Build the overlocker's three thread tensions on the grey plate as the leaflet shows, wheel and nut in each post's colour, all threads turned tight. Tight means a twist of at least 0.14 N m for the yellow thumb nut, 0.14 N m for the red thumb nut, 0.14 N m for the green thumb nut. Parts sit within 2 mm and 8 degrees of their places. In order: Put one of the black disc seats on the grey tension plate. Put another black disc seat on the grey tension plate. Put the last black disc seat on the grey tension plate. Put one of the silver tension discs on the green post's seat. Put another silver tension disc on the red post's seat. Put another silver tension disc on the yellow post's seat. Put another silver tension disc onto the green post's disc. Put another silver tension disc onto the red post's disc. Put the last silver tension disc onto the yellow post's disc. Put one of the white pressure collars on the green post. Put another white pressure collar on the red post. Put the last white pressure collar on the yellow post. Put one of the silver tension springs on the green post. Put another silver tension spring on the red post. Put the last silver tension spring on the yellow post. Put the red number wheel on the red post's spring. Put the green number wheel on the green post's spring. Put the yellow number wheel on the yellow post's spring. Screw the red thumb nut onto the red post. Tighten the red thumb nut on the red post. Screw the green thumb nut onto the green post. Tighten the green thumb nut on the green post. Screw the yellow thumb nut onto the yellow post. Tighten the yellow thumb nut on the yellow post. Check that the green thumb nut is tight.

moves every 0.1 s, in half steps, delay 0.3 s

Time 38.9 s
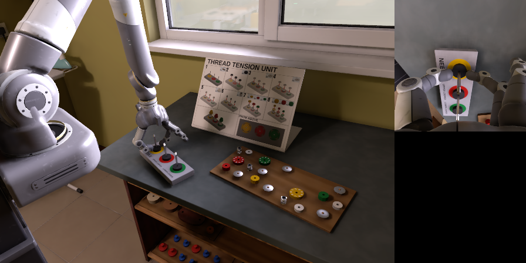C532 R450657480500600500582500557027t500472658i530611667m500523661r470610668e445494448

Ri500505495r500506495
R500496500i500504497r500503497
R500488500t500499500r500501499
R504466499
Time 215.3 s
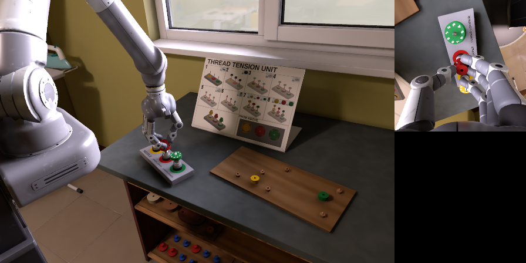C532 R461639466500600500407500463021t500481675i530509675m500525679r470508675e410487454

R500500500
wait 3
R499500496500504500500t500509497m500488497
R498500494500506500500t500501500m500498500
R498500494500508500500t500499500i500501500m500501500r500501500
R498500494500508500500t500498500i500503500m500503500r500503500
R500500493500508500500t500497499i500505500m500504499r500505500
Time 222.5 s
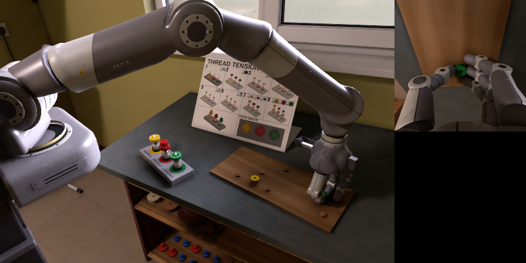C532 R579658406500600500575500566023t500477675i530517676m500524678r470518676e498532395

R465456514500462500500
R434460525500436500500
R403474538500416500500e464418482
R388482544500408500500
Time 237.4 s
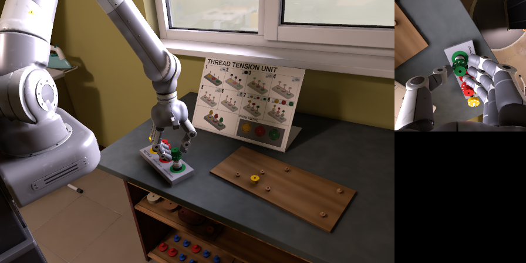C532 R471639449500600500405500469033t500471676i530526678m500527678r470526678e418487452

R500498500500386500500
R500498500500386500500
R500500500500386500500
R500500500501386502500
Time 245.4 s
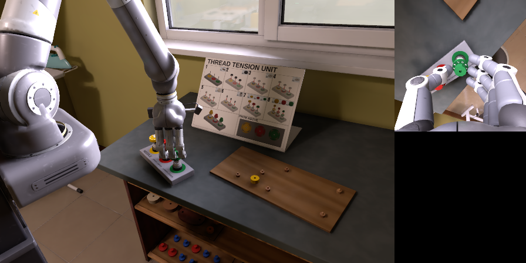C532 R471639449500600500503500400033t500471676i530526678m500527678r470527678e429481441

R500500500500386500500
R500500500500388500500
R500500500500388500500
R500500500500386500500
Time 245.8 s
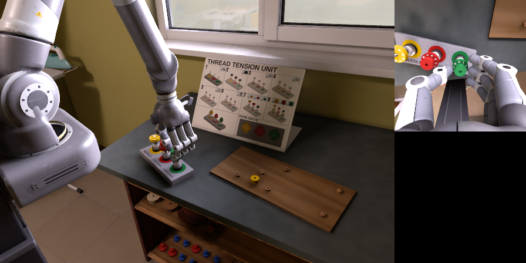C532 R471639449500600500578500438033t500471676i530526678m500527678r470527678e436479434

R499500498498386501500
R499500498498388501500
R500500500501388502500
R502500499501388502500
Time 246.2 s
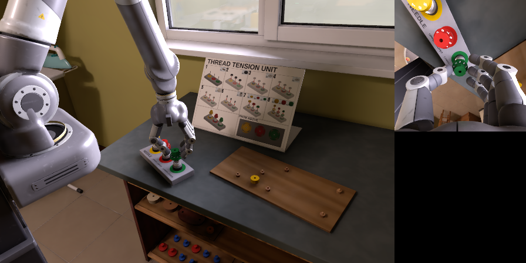C532 R471639449501600500598499520033t500471676i530526678m500527678r470527678e441478428

R502500499500386500500
R500500500500386500500
R498500501500388500500
R500500500500388500500
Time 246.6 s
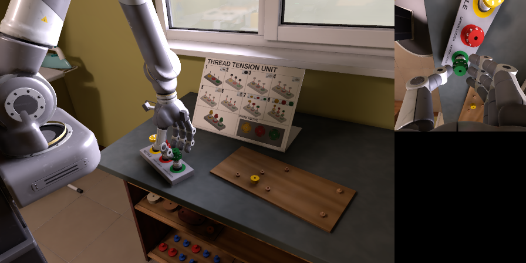C532 R471639449500600500548500588033t500471676i530526678m500527678r470527678e447478422

R500500500500386500500
R500500500500388500500
R500500500500388500500
R500500500500386500500
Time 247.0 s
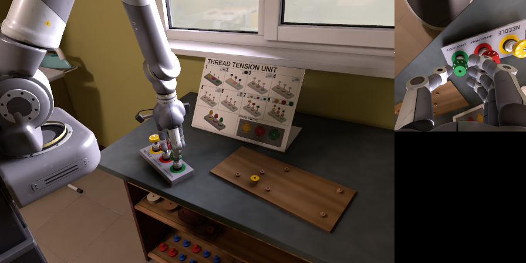C532 R471639449500600500464500593033t500471676i530527678m500527678r470527678e452479417

R500502500500388500500
R502500499500386500500
R500500500500388500500t500505500i500496500m500495500r500495500
R500502500500390500500
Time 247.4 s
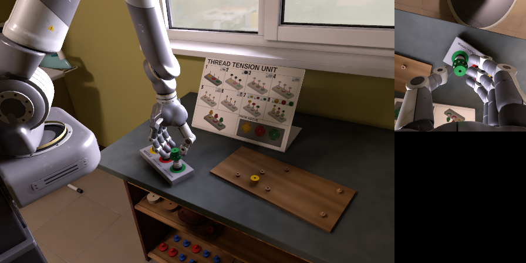C532 R471639449500600500405500532033t500471676i530527678m500527678r470527678e457480410

R501502502500404500500i500496500m500495500
R501500502500448500500t500504500i500496500m500495500r500496500
R500498500500486500500t500501500i500501500m500499500r500499500
R500500500500498500500t500504499i500499500m500497499r500499500
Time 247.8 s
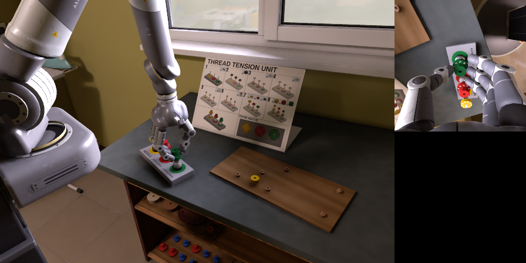C532 R471639449500600500413500451026t500474676i530523678m500523678r470523678e463483404

Rt500507497i500498499m500496498r500498499
Rm500495498
R500500500500514500500t500509497i500497499m500494498r500497499
R500500500500556500500t500509497i500497499m500493498r500497499
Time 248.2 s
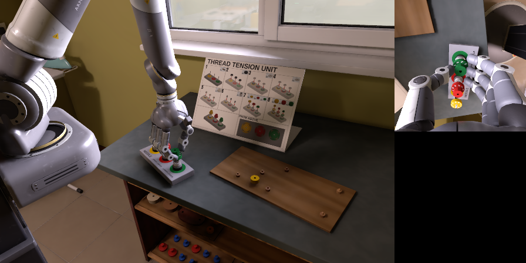C532 R471639449500600500421500438024t500476676i530522678m500523678r470521678e465484402

R500498497500592500500
R499498498500608500500t500506498i500499500r500499500
R499500498500612500500t500508497i500499500m500492498r500499500
R499500498500614500500t500510496i500499499m500491497r500498499
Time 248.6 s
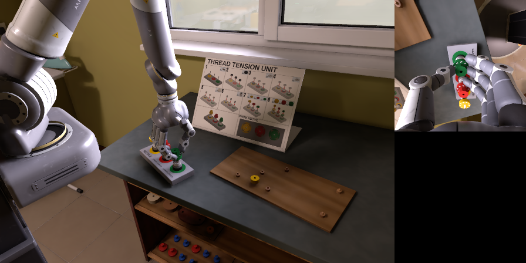C532 R472640450500600500407500463022t500478675i530519677m500523678r470518677e464483403

R497498500500614500500t500511496i500498499m500490497
R497498500500612500500t500513495i500497499m500489497r500497499
R497498500500612500500
R497498500500614500500t500514494i500496499m500487496r500496499
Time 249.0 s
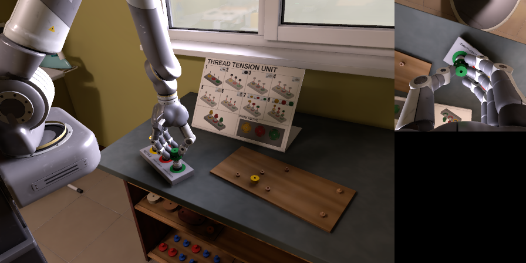C532 R472640449500600500411500546022t500479675i530517676m500523678r470516676e459481409

R497500502500614500500t500514495
R497498502498614501500m500486496
R498498504500612500500t500514495
R500500503500612500500i500499500r500499500
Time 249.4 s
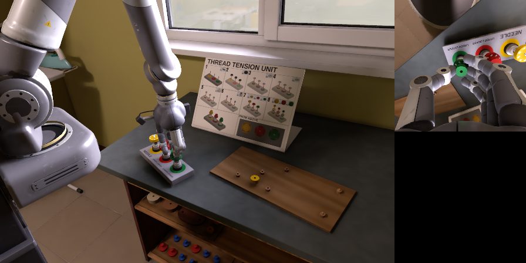C532 R471640449500600501478499597021t500479674i530514675m500524678r470513675e453479416

R500498503500612500500
R501500504500614500500t500515494i500499500m500485495r500499500
R501500504500614500500
R502498503500612500500
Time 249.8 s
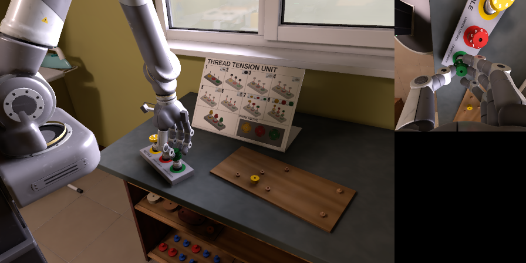C532 R471640449500600500560500580021t500480675i530513675m500524678r470512675e448478421

R502500503500612500500
R502500503498614501500
R504498502498614501500
R504500502500612500500i500499500
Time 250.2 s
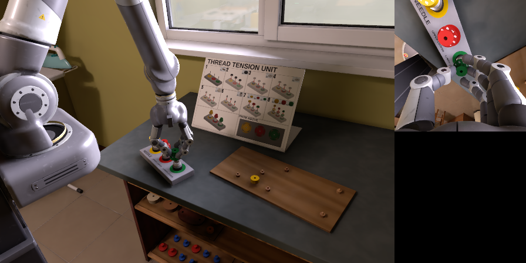C532 R471640449500600500600500507021t500480675i530512675m500523678r470511675e442478427

R503500500499612498500e476504525
R504498499500614500500m500484495
R503500498500614500500
R503500498500614500500
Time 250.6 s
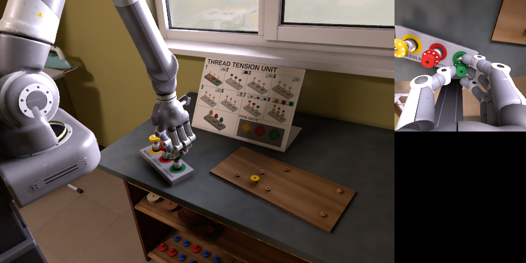C532 R471640450500600500570500429021t500480675i530512675m500524678r470511675e437479434

R503500498500614500500
R502500496500614500500
R502500496500612500500
R502500496500614500500
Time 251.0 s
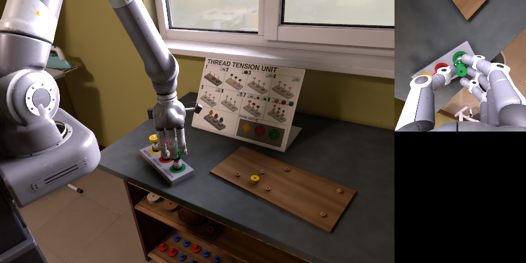C532 R471640450500600500490500400021t500480675i530511675m500524679r470511675e431481440

R499500496498604501500
R501500492498562501500
R501500492500520500500t500514495r500499500
Rm500483494
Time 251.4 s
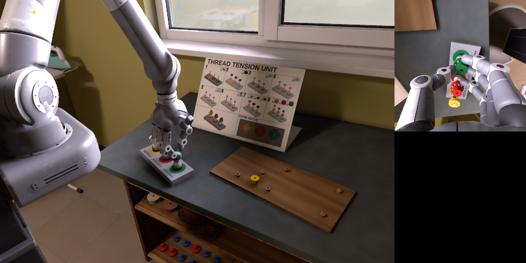C532 R471640451500600501419500441021t500480675i530511675m500524679r470511675e423484448

hold
R500500500500500500500t500514495
hold
hold
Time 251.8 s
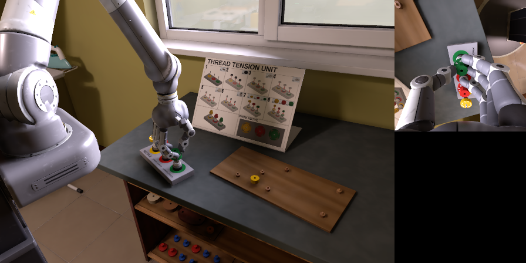C532 R472640450500600501410500457020t500480675i530511675m500524679r470510675e420486451

hold
R499500496500502500500t500511496i500499500m500485495
R498500494500506500500t500504499m500494499
R498500494498508501500t500499500i500501500m500501500r500501500
R498500494498508501500t500498500i500503500m500502500r500502500
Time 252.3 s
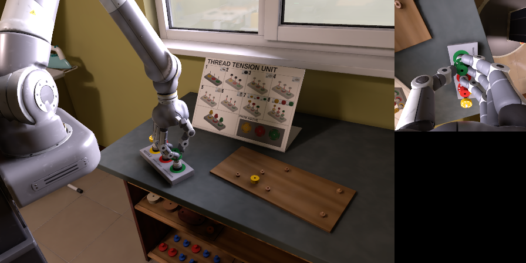C532 R472640450500600501410500457020t500481675i530511675m500524679r470510675e420486451

R498500497500508500500t500498499i500505500m500504499r500504500
R498498497500508500500t500497499i500505500m500505499r500505500
R500496497t500493500i500510502r500512502
R500492500t500493500i500511503m500501500r500512503
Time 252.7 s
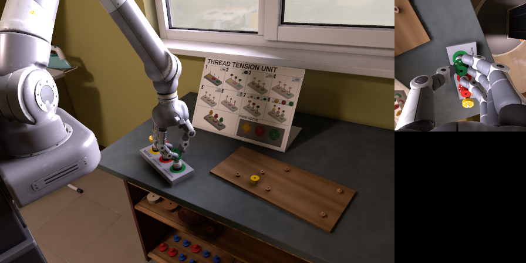C532 R472639450500600500408500462025t500478676i530512675m500526679r470511675e420486452

R500484500i500510503m500498500r500510503
R500478500500496500500i500507502m500499500r500507502
R506474498500476500500m500499500
R515474496500452500500
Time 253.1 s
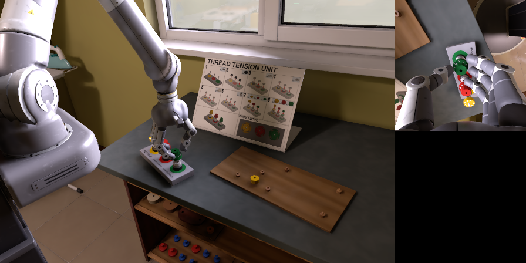C532 R471638449500600500406500465035t500472675i530523677m500530678r470523677e419486451

R536488488500426500500
R557504482500408500500i500501500r500501500
R569516478500402500500
R572520479500400500500
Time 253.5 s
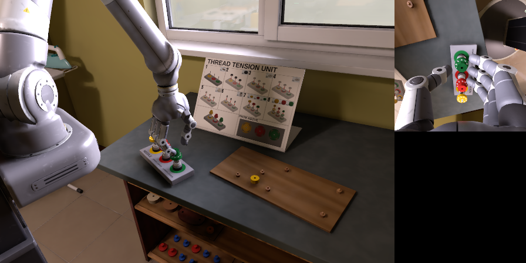C532 R474633449500600500419500442036t500470675i530527678m500528678r470527678e418482447

R573520477500398500500
R575522476500396500500
R576522475502394499500
R576522475502392499500
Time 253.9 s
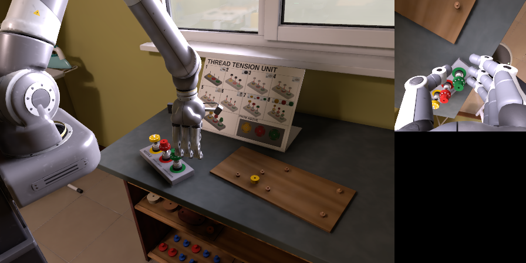C532 R489636444500600500481499402036t500470675i530528678m500528678r470528678e435483441

R579522475502390499500
R579524475500390500500
R581524474500390500500
R579524475502390499500
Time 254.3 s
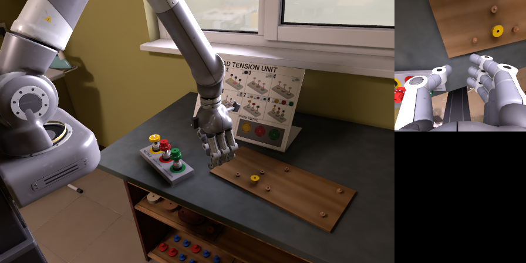C532 R505641438500600500559500419036t500470675i530528678m500528678r470528678e453487433

R576522475502390499500
R569520478500390500500
R552520483500404500500
R534522489502426499500
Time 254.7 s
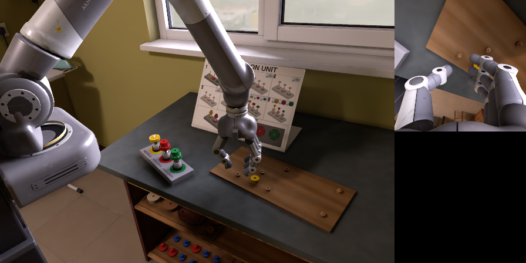C532 R523647433500600500600500491036t500470675i530528678m500528678r470528678e469494422

R518516494502454499500
R506506498500480500500
R500502500500496500500
hold
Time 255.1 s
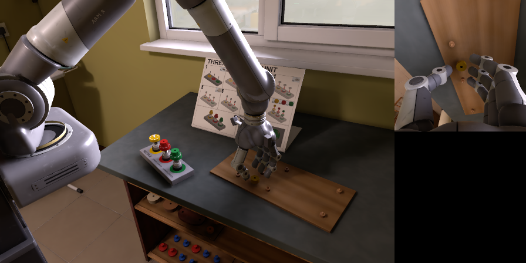C532 R533652429500600500585500553036t500470675i530528678m500528678r470528678e479501412

hold
R500508500
R500516500500502500500
R500522500
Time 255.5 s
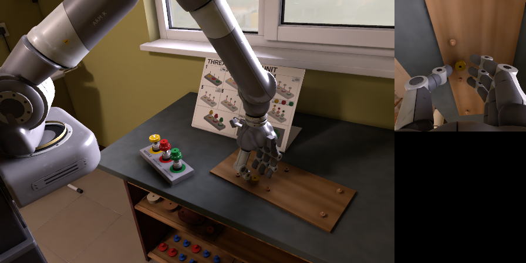C532 R534652429500600500582500557036t500470675i530528678m500528678r470528678e480502410

R500522500500502500500
R500518500
R501510502
R500504500
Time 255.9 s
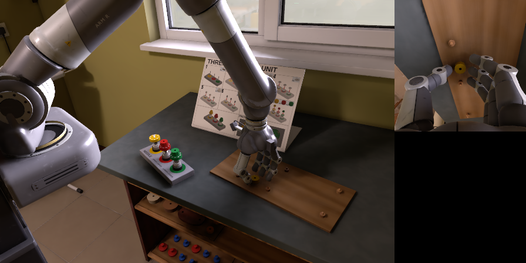C532 R534656429500600500583500556036t500470675i530528678m500528678r470528678e482504411

hold
hold
Rt500503501i500496500m500496500r500496500
Rt500504501i500495500m500495500r500495500
Ri500495500m500495500r500495500
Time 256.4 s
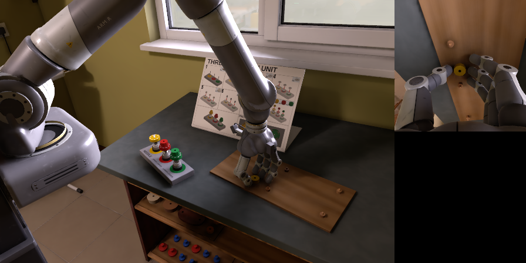C532 R534657429500600500583500556035t500470675i530528678m500528678r470528678e483506411

Rt500505500i500495500m500495500r500495500
Rt500506500i500495500m500496500r500496500
Rt500502500i500499500m500499500r500499500
Rt500505498i500498499m500498499r500498499
R500504500t500508497i500497499m500496498r500497499
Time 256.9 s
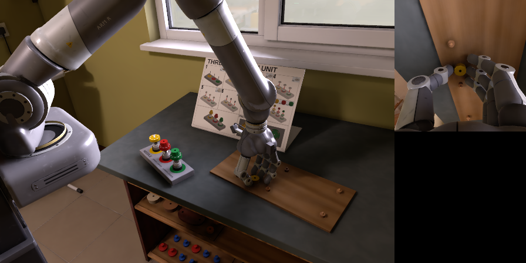C532 R534657429500600500583500556027t500473676i530523678m500523678r470523678e483506411

Rt500510496m500494498r500496498
Rt500508497i500497499r500497499
Rt500507498m500493498
Rm500492498r500499500
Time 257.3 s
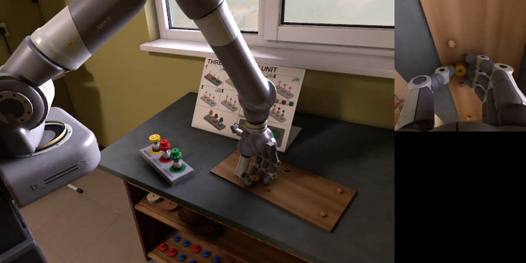C532 R534658429500600500583500556023t500476675i530520677m500522678r470520677e483506411

hold
Ri500499500r500499500
R500500500
R500496500
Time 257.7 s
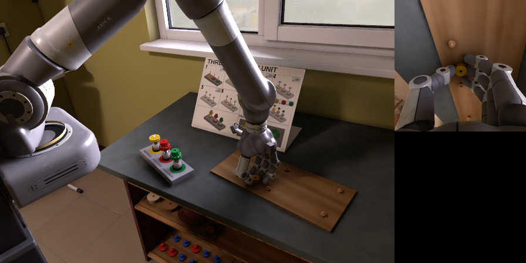C532 R534658429500600500583500556021t500478675i530517677m500522678r470517676e483506411

R500488500
R497478502500498500500
R488466507500478500500
R472456516500452500500
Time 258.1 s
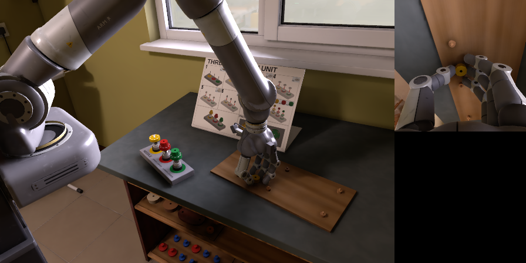C532 R534657429500600500583500556022t500478675i530516677m500523678r470516676e483506411

R446460531500424500500
R422466546500402500500i500499500m500490497
R408472554500392500500
R407474556500392500500
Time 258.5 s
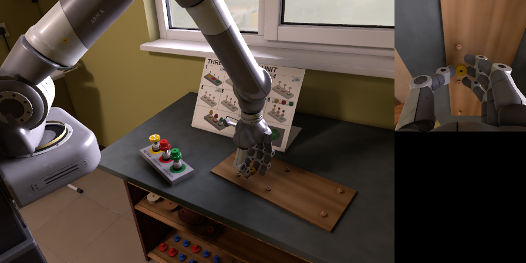C532 R530649432500600500566500575021t500478675i530516677m500523678r470516676e479500410

R407476556498392501500
R407476556498392501500
R407476556500392500500
R407474553501392502500
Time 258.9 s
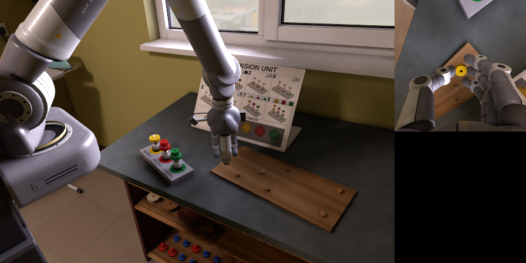C532 R510643444501600500490500600021t500478675i530515677m500523678r470516676e471491409

R405474554500392503500
R408474554498392501500
R408476557500392500500
R407476556501394502500
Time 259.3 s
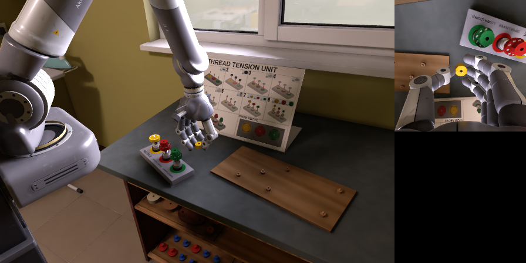C532 R489637456501600500420500559021t500478675i530515677m500523678r470516676e464485410

R408476554500392503500
R410478553498392501500
R411490552500392500500
R419506546501396502500e519524528
